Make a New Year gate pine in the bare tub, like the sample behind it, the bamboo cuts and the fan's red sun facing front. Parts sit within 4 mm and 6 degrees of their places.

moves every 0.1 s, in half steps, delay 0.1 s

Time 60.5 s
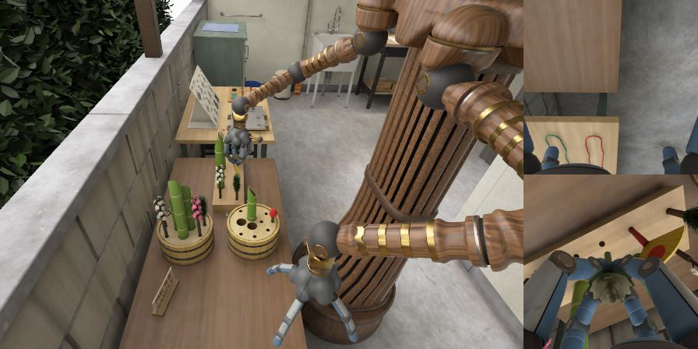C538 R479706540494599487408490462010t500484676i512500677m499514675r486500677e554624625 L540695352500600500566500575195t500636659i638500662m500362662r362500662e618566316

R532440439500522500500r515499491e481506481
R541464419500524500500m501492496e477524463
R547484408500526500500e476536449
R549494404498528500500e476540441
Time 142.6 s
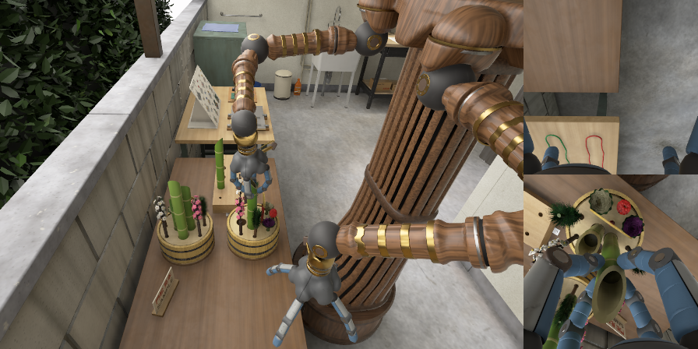C538 R499675448511599508486509401032t500475678i525500678m500527679r473500678e498577544 L540695352500600500566500575195t500636659i638500662m500362662r362500662e618565316

R508522506498500504500
R506514504
R502506504t499511495i485501493m500481491
hold
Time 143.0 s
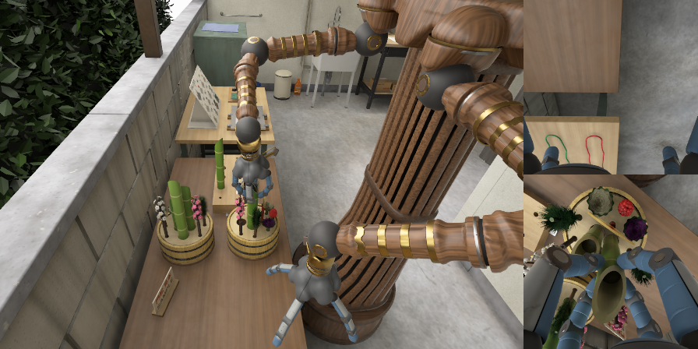C538 R500680449509599507486508401032t500475678i525500678m500527679r473500678e498579544 L540695352500600500566500575195t500636659i638500662m500362662r362500662e618565316

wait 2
Rt500506498i492500497m500490496r510500496
Rt500500499i499500500m500499500r501500500
R502498502t500499500i501500500m500501500r499500500
R502496502t500498500i501500500m500502500r498500500
R502482502i502500499m500502499r498500499
